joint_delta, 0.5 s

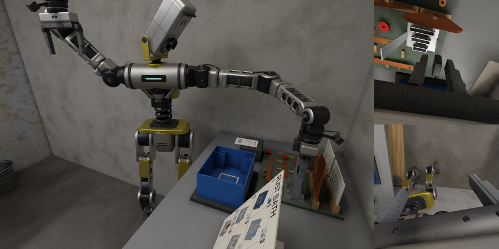R joints -9 138 49 92 -37 111 -141, 313 -255 564, 0 0 -100, 0 -100 0, 110. L joints 77 81 -87 67 -88 80 -123, 387 600 154, 0 -1 -100, 95 -32 0, 32. Torso joints 473. Base. Camera 1039 273 601, -91 -12 -39, -12 99 -2

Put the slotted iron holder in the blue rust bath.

L498502499506496494505468 B500500500
